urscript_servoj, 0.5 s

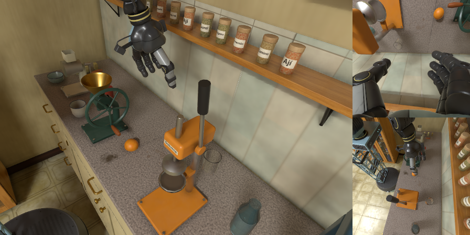R joints 10 19 -17 114 15 29 -122, 662 -266 464, 32 -11 -94, 10 99 -8, 102, tips 0 -66 176, 30 60 178, 0 60 178, -30 60 178. Torso joints 780. Camera 277 -759 799, 54 55 -64, 76 -64 9
servoj([0.1799, 0.3247, -0.2923, 1.9918, 0.2579, 0.5077, -2.1264])
rq_move(84)
set_thumb([0.000, -0.066, 0.176])
set_index([0.030, 0.060, 0.178])
set_middle([0.000, 0.060, 0.178])
set_ring([-0.030, 0.060, 0.178])
set_torso([0.780])

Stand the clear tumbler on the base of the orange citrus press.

servoj([0.3915, 0.5365, -0.0594, 1.9961, 0.4323, 0.1076, -2.2470])
rq_move(86)
set_thumb([0.000, -0.063, 0.175])
